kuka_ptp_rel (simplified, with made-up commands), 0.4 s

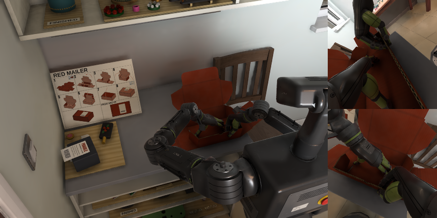R joints 34 23 -42 115 33 -89 62, 445 -36 830, -17 38 -91, 98 1 -18, 0, tips 16 35 123, 20 47 123, 5 50 123, -12 51 122, -28 50 109. L joints 66 27 -78 76 96 -56 -49, 512 32 781, 2 -3 -100, -5 100 -3, 96, tips 15 35 109, 21 -123 114, 4 -129 113, -13 -120 114, -28 -111 98. Torso joints 363. Base. Camera -335 487 1794, 72 -19 -66, -29 -96 -3

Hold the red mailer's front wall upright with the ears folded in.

R: PTP_REL {A1 -0.33, A2 0.06, A3 -0.14, A4 -0.07, A5 -0.28, A6 0.40, A7 -0.05}
L: PTP_REL {A1 3.57, A2 1.90, A3 -0.09, A4 3.88, A5 1.13, A6 -1.49, A7 3.96}
L: SET_thumb({thumb_x 0.0, thumb_y -4.9, thumb_z 2.7})
L: SET_index({index_x -0.5, index_y 13.0, index_z 6.7})
L: SET_middle({middle_x 0.0, middle_y 12.3, middle_z 6.1})
L: SET_ring({ring_x -0.3, ring_y 15.8, ring_z 5.1})
L: SET_little({little_x 0.4, little_y 13.7, little_z 8.1})
